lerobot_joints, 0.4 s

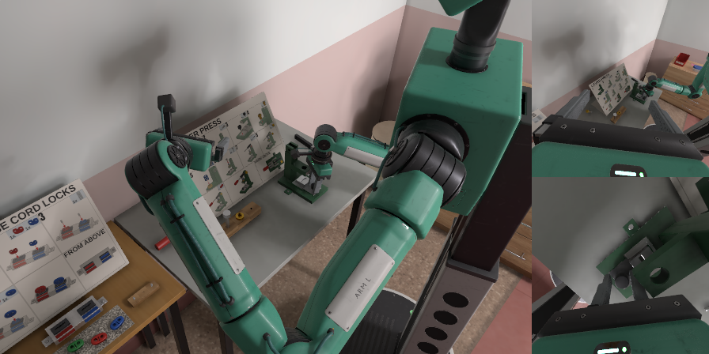R joints -11 4 -12 115 5 -99 152, 389 -175 41, 7 8 -99, 67 -75 -1, 33. L joints 27 62 6 112 122 -79 137, 501 331 569, 26 -88 -39, -97 -24 -10, 110. Torso joints 816. Base. Camera 96 883 1081, 30 -67 -68, -91 -42 1
{"right_j1.pos": -10.6, "right_j2.pos": 3.7, "right_j3.pos": -11.9, "right_j4.pos": 115.0, "right_j5.pos": 4.9, "right_j6.pos": -98.8, "right_j7.pos": 151.7, "right_grip.pos": 30, "left_j1.pos": 26.8, "left_j2.pos": 61.8, "left_j3.pos": 5.7, "left_j4.pos": 112.4, "left_j5.pos": 122.1, "left_j6.pos": -79.3, "left_j7.pos": 136.8, "left_grip.pos": 100, "t1.pos": 816.0, "forward.pos": 0.0, "left.pos": 0.0, "turn_left.pos": 0.0}

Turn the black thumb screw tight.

{"right_j1.pos": -5.2, "right_j2.pos": 16.2, "right_j3.pos": -21.1, "right_j4.pos": 115.6, "right_j5.pos": 19.3, "right_j6.pos": -101.3, "right_j7.pos": 121.8, "right_grip.pos": 30, "left_j1.pos": 26.9, "left_j2.pos": 61.8, "left_j3.pos": 5.6, "left_j4.pos": 112.4, "left_j5.pos": 122.1, "left_j6.pos": -79.4, "left_j7.pos": 136.8, "left_grip.pos": 100, "t1.pos": 815.6, "forward.pos": 0.2, "left.pos": 0.1, "turn_left.pos": 0.0}
